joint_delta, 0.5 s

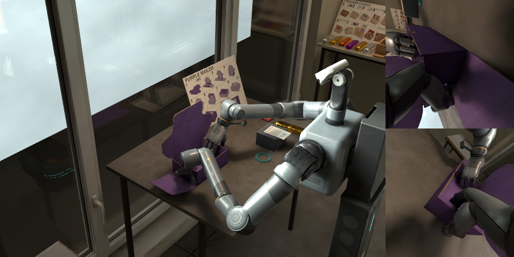R joints 53 37 -50 98 74 -70 -29, 573 -2 42, 10 -10 -99, 7 99 -9, 50, tips 17 16 123, 27 82 125, 6 83 125, -15 78 121. L joints 19 42 -20 108 56 -62 -80, 628 213 15, 69 13 -71, 6 97 24, 0, tips 15 -32 108, 24 -50 107, 6 -45 64, -14 -43 57. Torso joints 576. Camera -402 1477 1263, 51 -68 -53, -80 -60 0

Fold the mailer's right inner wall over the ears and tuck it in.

R420537460610249643525496t500505500i500502499m500500500r500501499 L498497494492497506492500t506474485i499518486m500500499r500500500
